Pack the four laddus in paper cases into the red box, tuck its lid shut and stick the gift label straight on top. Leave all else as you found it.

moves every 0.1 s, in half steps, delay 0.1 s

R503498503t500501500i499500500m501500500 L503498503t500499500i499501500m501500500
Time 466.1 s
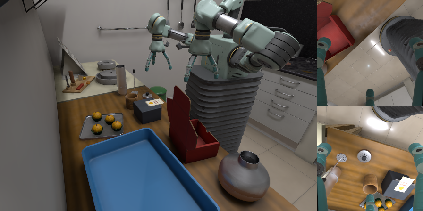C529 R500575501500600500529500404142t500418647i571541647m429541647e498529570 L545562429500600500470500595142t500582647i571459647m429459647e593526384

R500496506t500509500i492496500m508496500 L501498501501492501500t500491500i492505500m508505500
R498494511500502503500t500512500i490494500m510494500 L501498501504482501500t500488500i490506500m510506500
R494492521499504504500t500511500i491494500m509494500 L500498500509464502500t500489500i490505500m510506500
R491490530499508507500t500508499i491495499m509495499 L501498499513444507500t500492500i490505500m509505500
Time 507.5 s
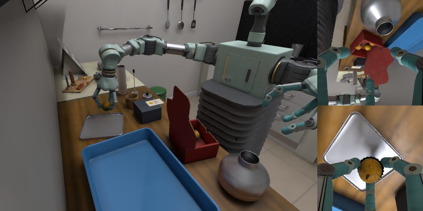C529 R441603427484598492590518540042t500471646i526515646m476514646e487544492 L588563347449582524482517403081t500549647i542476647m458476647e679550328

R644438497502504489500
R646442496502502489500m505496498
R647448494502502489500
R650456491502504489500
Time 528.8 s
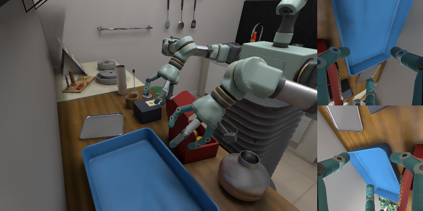C529 R500581404450580466582531452082t500451647i542525647m458525646e520546493 L519581344439579498461468413082t500549647i542476647m458476646e621549324

R525496499497500506500 L522496518500500506500
R533496500497502503500 L528496520502498504500
R541498500499504499500e502486489 L534498526504496501500
R545502501497508492500i498503500e504482487 L536502528507492495500
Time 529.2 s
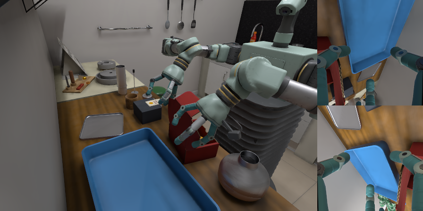C529 R505581404448578465581532452083t500451647i545522647m458525646e520545493 L523580347437578498462468413082t500549647i544478646m458476646e623550323

R548504498495514485500e504486481 L537506531512486490500
R545506493493516478500i496504500 L530506533516484485500i497496500
R538504486493516478500i494507500 L521506536518484484500i496495500
R530506482496514477500i494505499 L513506536518486484500i495494500
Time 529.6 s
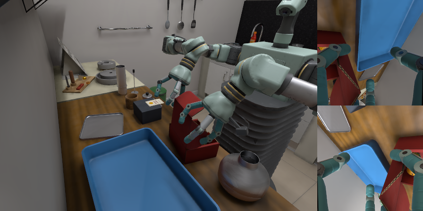C529 R512582404452581467580525446083t500451647i546521647m458525646e520543491 L529582351442581499467474409083t500549647i546480646m458476646e625549322

R523506478498512479500i494505499 L506506535516490482500i495494500
R520504475496510480500i495504499 L503506532514492485500i495493500
R520504478497506486500i496504500 L503504532510494490500
R521504484498502496500 L508504529504496498500
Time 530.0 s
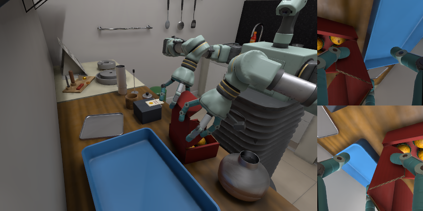C529 R517584400462587469578512439081t500451647i541525646m458525646e521544485 L531584358451587504471488405082t500549647i542474646m458476646e621548324

R528504493496498510500i498503501 L518506525496502510500i498497501
R534508499495492520500i500503501 L526510522491510519500
R540516501495484526500i500502501 L533516520490518523500i499498501
R538524503495474523500i501502500e499500510 L532522521491524522500i500498500
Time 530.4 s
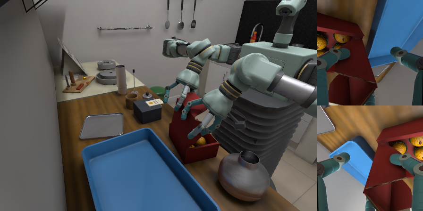C529 R522585398458584466579516441081t500451647i540525647m458525646e521545483 L534585362446584503470483406081t500549647i540474647m457476646e622550323

R534530502496466513500e495512523 L528532520495534512500i501499500
R526534502497460500500i501502500 L521536519501540501500
R518540501497458489500i501502500 L513538515510542493500i501499500
R513540501492460482500i501501500 L509536511512536490500i501499500
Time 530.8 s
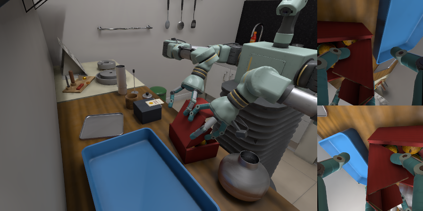C529 R528591398461580455589521460082t500451647i541526647m457524646e520547486 L538591365442580514451479415082t500549647i541474647m457476646e629556320

R509536502485464481500i501501500 L505526510512526490500m501499500
R503530506481470482500 L503514506508516494500i501499499
R502522507481478488500i501501500m501501500
R502516507484486494500 Li500499499
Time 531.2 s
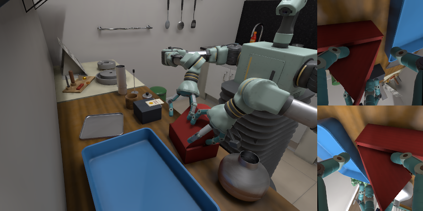C529 R529598398482579441598507479083t500451647i542526646m455524646e519560497 L539596367450582528437488423083t500549647i543475647m457475646e630561319

Ri502500501m504502501 Li499500500
R503510503496498499500m505502500
Ri506500501m506503500
Rm507503500 Li497500500
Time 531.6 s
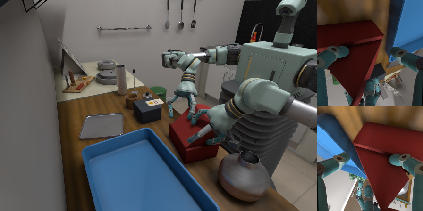C529 R530598398486576436598504483082t500451647i538525646m454523647e520565503 L539596367450582528437488423084t500549647i544475646m458475646e630561319

Ri507500502m507503500
Ri508500502m508503500 Li496500500
Ri509500502m508503499 Li496501500
L500498503
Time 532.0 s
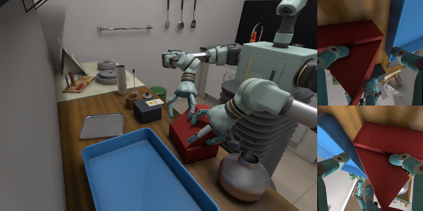C529 R530598398486576436599503483081t500451647i539525646m456524647e520565503 L539596367450582528437488423083t500549647i544475646m458475646e630561319

Ri510500502m508503499 Li496501500
R500508500i511500502m507504499 Li496500500
L500498503i495500500
Ri512500502
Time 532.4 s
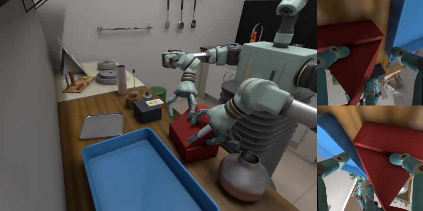C529 R530598398487576436599503483080t500451647i540525646m458524646e520565503 L539596367450582528437488423083t500549647i543475647m458475646e630561319

Ri512500501
Li496501500
Ri512500501m505503500 Lt500497500i495502500m502502500
Ri513500501 L503494497t500495500i495503500m504503500
Ri513500500 L505490491m504503500
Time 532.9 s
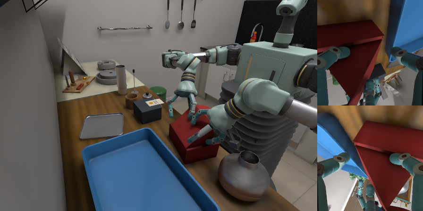C529 R530598398487576436599503483080t500451647i540525647m459525646e520565503 L539596367450582528437488423082t500549647i542475647m458475646e630561319

Ri514500500m504503500 L512480481501500499500t500495500i495502500m504502500
L519472477t500495500i495502500m504502500
Rm503502500 L530464479503496494500t500495500i495502500m504502500
Ri514500500 L541460491504492493500t500495500i496503500m504502500
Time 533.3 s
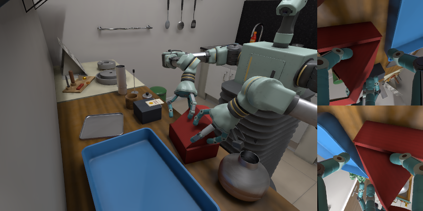C529 R530598398487575436599503483081t500451647i541525646m459525646e520565503 L541594364451582529437489423070t500543647i537478647m462478646e632559318

Ri515500500m502502500 L550454502507488490500t500494500i495503500m504503500
L554450512510486490500t500494500i495503500m504503500
L557448518512486487500t500494500i495503500m504503500
Ri515500501m501502501 L559450519512486487500t500494500i495503500m504502500
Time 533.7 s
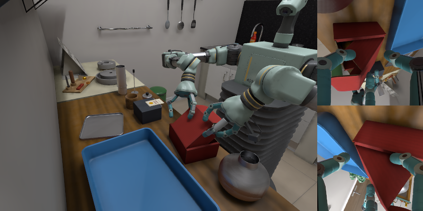C529 R530598398487575436599503483080t500451647i541525646m459525646e520565503 L549586364453584529442495419058t500536647i532481647m467481647e637555317

Ri516500501 L558454523511486485500t500494500i495503500m504502500
L555462529511484485500t500494500i495503500m504502500
Rm500502500 L548474542512484484500t500494500i495503500m504502500
L543490554512482484500t500494500i495503500m504502500
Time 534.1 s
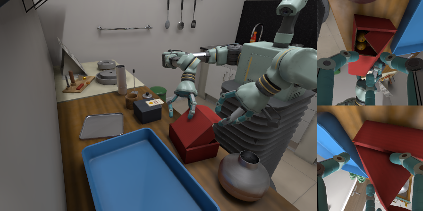C529 R530597398487575436599503483080t500451647i541524646m459525647e520565503 L560577368457585531450506414045t500528647i526485647m471484647e642550315

Ri517501500 L538500562512482484500t500494500i495503500m504502500
Rm499502499 L537506567511482483500t500494500i495503500m504502500
L531514567512482481500t500494500i495503500m504502500
L524522563512482481500t500494500i495503500m504502500
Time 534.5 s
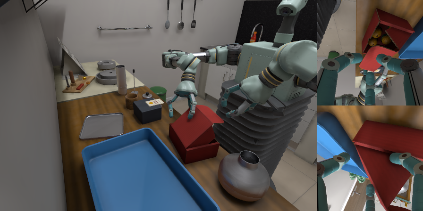C529 R530598398487575436599503483081t500451647i541524646m459525647e520565503 L568577378462587532462517409032t500521647i521488647m476486647e639549316

Ri518501500 L509534558512480481500t500494500i495503500m504502500e462514511
L498546550512480481500t500494500i495503500m504502500
Rm500501500 L488556543512478481500t500494500i495503500m504503500
Ri519502500 L483560539512480481500i495503500m504503500
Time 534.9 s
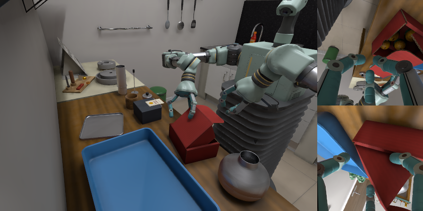C529 R530598398487575436599503483081t500451647i541524646m458525646e520565503 L571583389469588535476528407020t500514647i515491647m480488647e632552318

L484550532509482484500i495503500m504503500
L491536524507488487500m504502500
Rm500500501 L495518514503492494500m505502500
L499508507m505502500
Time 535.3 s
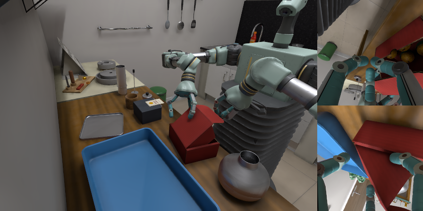C529 R530597398487575436599503483082t500451647i541524646m458525646e520565503 L568593395474589537490536407010t500510647i510494647m485491647e626558321

Ri520502500 Lm505503500
Li499501499m503502499
Li499500500m503502500
L500498500
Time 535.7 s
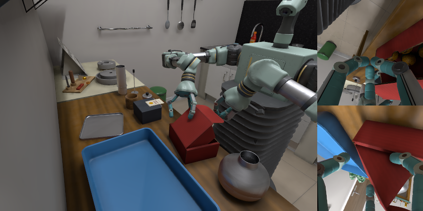C529 R530597398487575436599503483082t500451647i541524646m457525647e520565503 L568594396474589537492536407005t500510647i509495647m489494647e625559322

Ri520503500m500499500 L494496497500502500500
R501512501 L487494493500504500500
R501512501502498504500i521503500 L477496490
R501512501502496504500m501500499 L468502487500504500500
R501512501502496504500i521503499 L467514489
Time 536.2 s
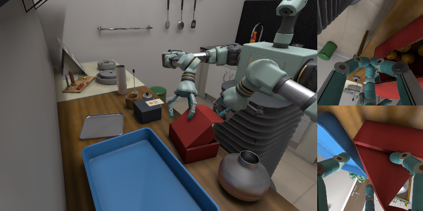C529 R530597398487575435599504484082t500451647i542524647m457524647e520565503 L565593395475589537491536407003t500510647i508495647m492495647e624558322

Rm502502499 L470524491499502504500
Ri520503499m503503500 L473530491496500510500
L473530491496498516500m497502500
L468526490495498520500i500500499m496502500
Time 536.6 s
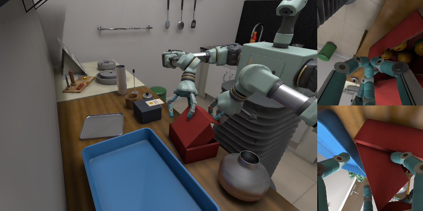C529 R530597398487575435599505485084t500451647i543525647m454520646e520565503 L560597393474589537488535407002t500510647i509495647m494494646e623561323

R503514503503498503500m505505500 L466520490492500523500t500500499
R506516500510494504500i519502499 L470514491492500523500m495502501
R507516495516488506500m506506501 L479506494494500521500
R511518491526480510500 L491502498495498514500
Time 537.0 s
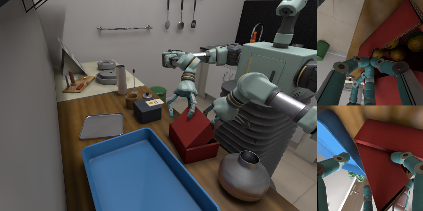C529 R530597397487575436599505486083t500451647i543525647m454520646e520565502 L554602391462586534484530406002t500509646i509495646m493495646e624565323

R514520488534474513500i518501499m508511501 L500500500496500510500
R517522488546472515500m508514501 L506500503m496501501
R517522491552472515500i516500499m509518502 L509500502t500500501m496501502
R518524495554476515500i514498499m510523502 L511498502
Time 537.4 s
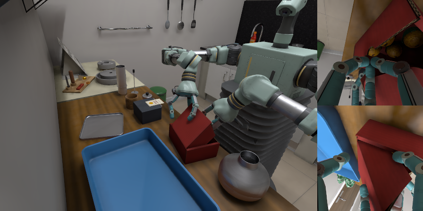C529 R530597395489584447599512500085t500451647i546527647m453510644e519557494 L553603391456584531482526405003t500510646i508495646m492496646e626566322

R513522498549480515500i511500500m508520502 L511494502t500499500i498501499m500501500
R511520502543484515500i491500501m508519501 L514490505t500495498i493504497m505503497
R509520508537486513500i485499501m507519501 L516490504t500497498i495503498m503503498
R509522511532488510500i485499500m506517501 L520488502i497502499m501502499
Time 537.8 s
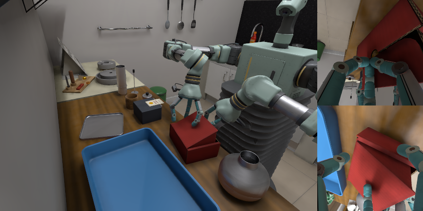C529 R532599394487595470597518516091t500451647i558525647m456519646e521546480 L556603392456584532482526405000t500508646i508496646m494495646e627567321

R505522510524490509500m506516500 L528486502500500500500t500502501i501499501m498500501
R503518508517494508500m505511499 L535480492t500502501
R503516506i498500500m502504499 L539476476
R504514504506498503500m500499499 L533474465m499500500
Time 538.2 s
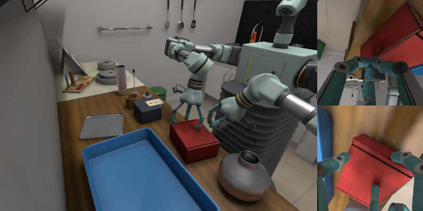C529 R532604396484597484595520525085t500451647i544524647m462537647e524542473 L560601391455584532482526405002t500509647i508495647m493495647e630566320

R503516503m499497500 L527476465
R500512503m499497501 L516482474
R497508503m498497501
R497492503m498496502 L501496496
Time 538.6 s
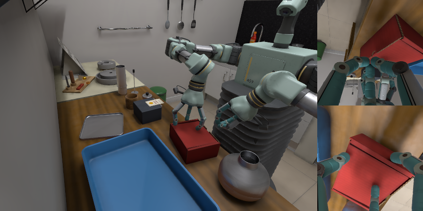C529 R533604396484598485594519527083t500451647i542525647m463534645e524543472 L566597385455584532482526405003t500510647i508495647m492495647e638563317

R497472503m497495502
R499460501m497494502
R503456503m497494500
R503470503
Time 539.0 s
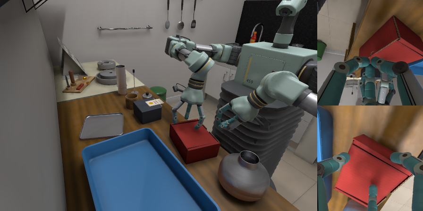C529 R533601396484598486594520527083t500451647i542525647m460530647e524540472 L565597384456584532482526405003t500510647i508495647m492495647e639563316

R502484504
Rm499498500
Rm500499500
hold
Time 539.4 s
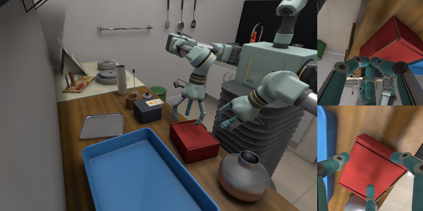C529 R533598396483598486594520527082t500451647i542525647m458525647e525537472 L566596384455584532482526405003t500510647i508495647m492495647e639563316

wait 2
L502498504
R500496503
L502498504
hold
R500498503
hold
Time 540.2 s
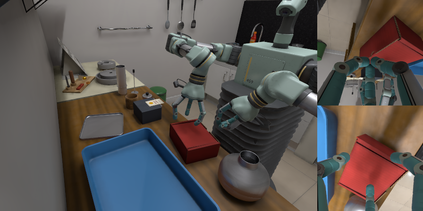C529 R533597396483598486594520526082t500451647i542525647m457525647e525537472 L566597384455584532482526405003t500510647i508495647m492495647e639563316

hold
R496498516502492504500t500507500i494497500m506497500 L493496496499508499500
R489498533502482510500t500512500i490494500m510494500 L481494488497518497500
R477496558503464517500t500512500i490494500m510494500 L464492475496534496500
R466496581505450524500t500512500i489494500m510494500 L451490465494548495500
R458496598508440529500t500502500i496498500m504498500 L437490456497560494500
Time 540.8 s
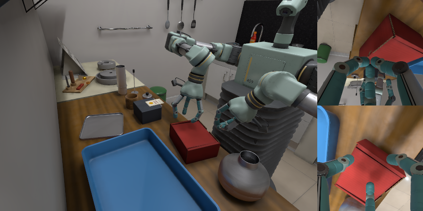C529 R531597401479597486590525537064t500461647i535520647m465520647e524536477 L563596382460585535473525407003t500510647i508495647m492495647e637562317

R456498606511436532500t500508498i490494497m510494497 L433490452498566496500
R453498609515434533500t500504500i497498500m503498500e500476617 L431490447501568499500
R453500609517434535500t500505500i496498500m504498500e507482619 L431490447503568500500
R455504605518436533500t500508498i490494497m510495497e513488616 L434490450507566501500
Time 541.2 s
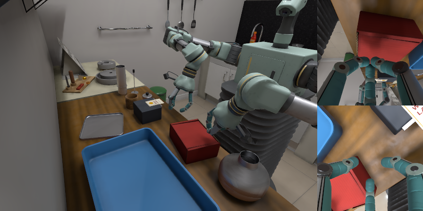C529 R523597417468593481566536566047t500468646i527516646m473516646e522532498 L553595374477586545444526422003t500510647i508495647m492495647e627557320

R459510601518440533500t500501500i499499500m501499500 L439490454509560502500
R460514596520444532500 L449490461509550505500
R461516592520448532500m496502502 L463492469507538504500
R469514575518456528500 L478496480504524504500
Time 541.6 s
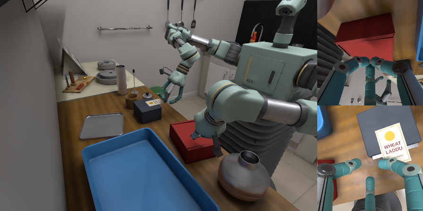C529 R513599438456586476521536591038t500472646i523513646m477513645e525531519 L540594364499583555416529455003t500510647i508495647m492495647e611551330

R479510555514468521500
R490504529508482512500 L500498497
R498500511
hold
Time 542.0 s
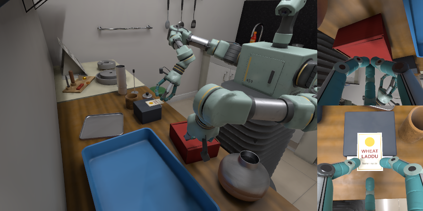C529 R508602450450582472495529596042t500471646i525514646m475514647e529534533 L537593362504582557411529465003t500510647i508495647m492495647e605549335

hold
L503498500
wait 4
R503496497 L506498500
hold
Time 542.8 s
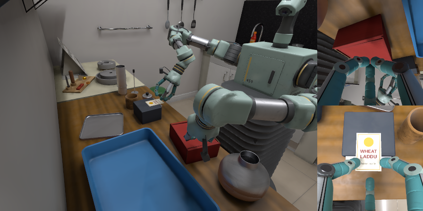C529 R507601450450582472494529596042t500471646i525514646m475514647e529534533 L537593362504582557411529465003t500510647i508495647m492495647e605549335

hold
hold
R500504497
R494510495
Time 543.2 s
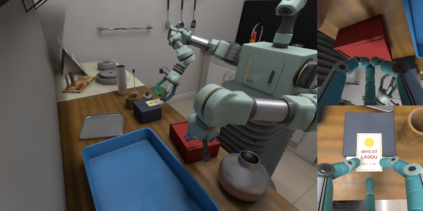C529 R508601449450582472494529596042t500471646i525514646m475514647e529534533 L537593361504582557411529465003t500510647i508495647m492495647e605549335

R487516491
R481516488
R481510488
R485502489
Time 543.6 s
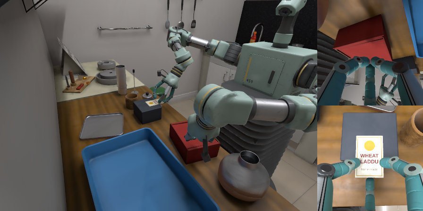C529 R504605448450582473494529596042t500471646i525514646m475514647e528535531 L537593361504582557411529465003t500510647i508495647m492495647e605549335

hold
hold
R503496500
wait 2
R501496501t500505500i497498500m504498500
hold
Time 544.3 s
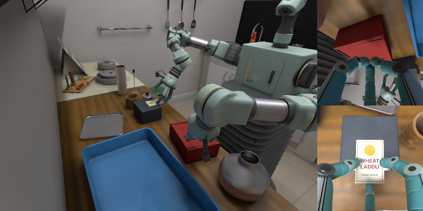C529 R503605446450582472494529596042t500471646i525514646m475514647e527536530 L537593361504582557411529465003t500510647i508495647m492495647e605549335

R504494501t500505500i496498500m504498500
R506492503t500505500i496498500m504498500
R506492503t500505500m504498500
R506492503t500505500i496498500m504497500
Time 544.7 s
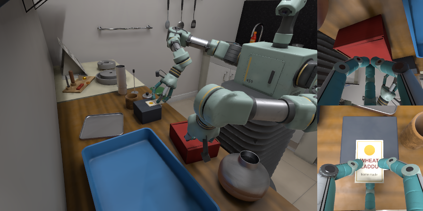C529 R503604447450582472494529596032t500477646i521512646m479512647e528536530 L537593361504582557411529465003t500510647i508495647m492495647e605549335

Rt500505500i496498500m504497500
R506492503t500505500m504497500
Rt500505500i496498500m505498500
R506492503t500505500i496498500m505498500
